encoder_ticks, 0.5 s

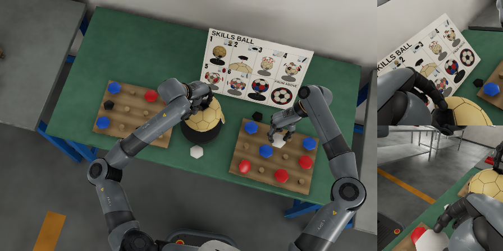R joints 90 56 -90 64 148 -93 -67, 559 -209 992, -41 -5 -91, -13 99 0, 20, tips 16 22 123, 26 72 125, 6 45 65, -13 43 58. L joints 57 46 -34 98 73 -77 23, 633 87 1044, -15 -17 -97, -84 54 3, 10, tips 17 -29 123, 25 -65 124, 6 -44 67, -13 -41 60. Torso joints 626. Base. Camera 103 66 2334, 32 5 -95, 14 -99 0
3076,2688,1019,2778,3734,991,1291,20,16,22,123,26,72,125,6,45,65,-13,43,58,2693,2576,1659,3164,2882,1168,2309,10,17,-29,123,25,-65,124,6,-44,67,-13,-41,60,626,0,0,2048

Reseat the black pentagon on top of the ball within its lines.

3075,2685,1020,2773,3734,989,1290,5,17,28,122,26,67,124,6,45,64,-14,42,58,2693,2576,1658,3165,2883,1163,2311,6,17,-31,123,25,-63,124,6,-44,67,-13,-41,60,625,0,0,2048
